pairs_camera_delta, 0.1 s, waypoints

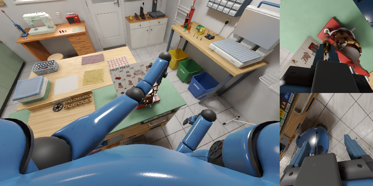R 402 258 735, 0 56 83, 94 29 -20, 94. L 157 -96 769, 0 56 83, -61 66 -44, 17. Base. Camera 1672, 0 -56 -83

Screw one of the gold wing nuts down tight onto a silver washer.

R: position x=+0 y=-1 z=+0 rotation rx=+0.3 ry=-0.3 rz=-0.4 | L: position x=+0 y=+0 z=-1 rotation rx=+0.0 ry=+8.9 rz=+13.3 grip=-15 | base forward=+0 left=+0 turn_left=+0.0
